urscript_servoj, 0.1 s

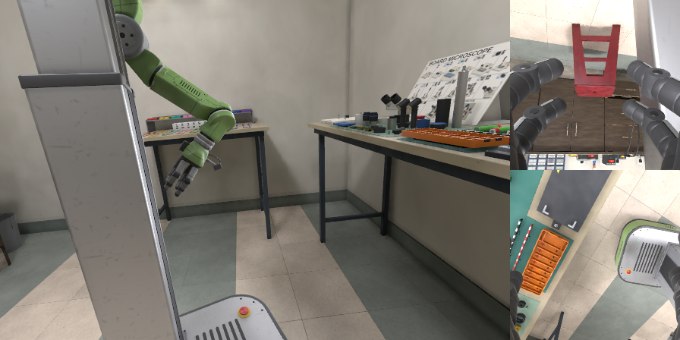R joints 23 -6 93 30 111 156 -103, 486 -384 1141, 1 -5 -100, -98 -21 0, 126, tips 18 -74 147, 18 74 147, -18 74 147, -18 -74 147. L joints -9 -47 29 70 144 115 -126, -11 203 734, -67 7 -74, -10 -99 0, 49, tips 18 33 147, 18 -33 146, -18 -33 146, -18 33 146. Torso joints 837. Base. Camera -35 -532 943, 36 90 -26, 92 -39 -8
servoj([0.4014, -0.1099, 1.6315, 0.5291, 1.9334, 2.7140, -1.7934]) # right
rq_move(0) # right
set_thumb([0.018, -0.074, 0.147]) # right
set_index([0.018, 0.074, 0.147]) # right
set_middle([-0.018, 0.074, 0.147]) # right
set_ring([-0.018, -0.074, 0.147]) # right
servoj([-0.1499, -0.8169, 0.5025, 1.2182, 2.5053, 2.0063, -2.1990]) # left
rq_move(155) # left
set_thumb([0.018, 0.033, 0.147]) # left
set_index([0.018, -0.033, 0.146]) # left
set_middle([-0.018, -0.033, 0.146]) # left
set_ring([-0.018, 0.033, 0.146]) # left
set_torso([0.837])
set_base([0.000, 0.000, 0.0000])

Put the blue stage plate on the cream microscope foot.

servoj([0.4005, -0.1065, 1.6273, 0.5290, 1.9339, 2.7128, -1.7915]) # right
servoj([-0.1477, -0.8163, 0.5029, 1.2175, 2.5036, 2.0074, -2.2015]) # left
rq_move(154) # left
set_index([0.018, -0.034, 0.147]) # left
set_middle([-0.018, -0.034, 0.147]) # left
set_ring([-0.018, 0.032, 0.147]) # left
set_base([0.019, 0.035, -0.0265])
